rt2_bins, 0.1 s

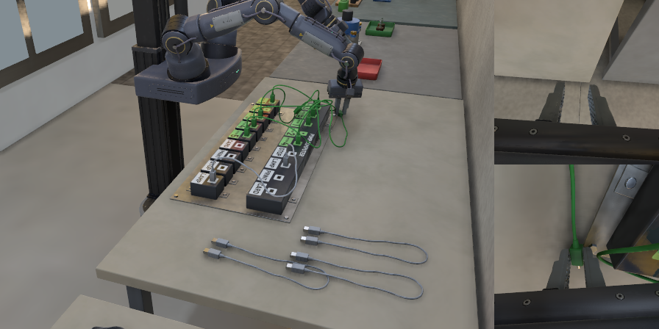R 639 -127 23, -11 24 -96, -92 -40 1, 16. L 627 101 169, 72 0 -69, 0 100 0, 30. Base. Camera 891 -1769 754, -30 81 -50, 94 34 0

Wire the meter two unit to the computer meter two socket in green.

0 128 130 130 128 128 128 255 128 128 128 128 128 128 186 128 128 128
